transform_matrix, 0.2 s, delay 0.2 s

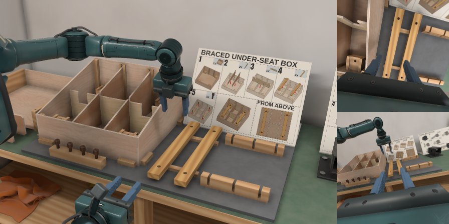R 385 -29 182, 58 82 0, 82 -58 0, 40. L 574 328 188, 14 21 -97, 82 -58 -1, 60. Base. Camera 331 -756 723, 18 88 -44, 98 -20 1
right matrix: 0.006 0.816 0.578 0.385 0.001 -0.578 0.816 -0.029 1.000 -0.004 -0.004 0.182; gripper: 0.040
left matrix: 0.561 0.816 0.139 0.574 0.789 -0.578 0.208 0.328 0.250 -0.007 -0.968 0.188; gripper: 0.060
base: 0.000 0.000 0.000

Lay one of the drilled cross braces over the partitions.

right matrix: 0.006 0.816 0.578 0.385 0.001 -0.578 0.816 -0.029 1.000 -0.004 -0.005 0.182
left matrix: 0.552 0.820 0.148 0.572 0.795 -0.572 0.204 0.330 0.252 0.005 -0.968 0.119
